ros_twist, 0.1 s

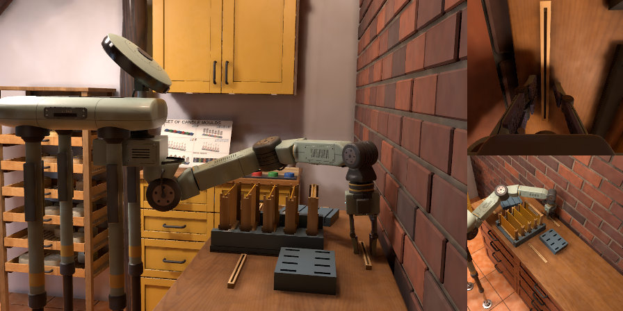R 795 -298 21, 9 -1 -100, -98 17 -9, 30. Base. Camera 439 -1553 411, 1 99 -12, 100 0 2

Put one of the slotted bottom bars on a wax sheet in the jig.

twist: {linear: {x: 0.000, y: 0.000, z: 0.000}, angular: {x: 0.00, y: 0.00, z: 0.00}}
gripper: {position: 0.000}
cmd_vel: {linear: {x: 0.000, y: 0.000}, angular: {z: 0.00}}
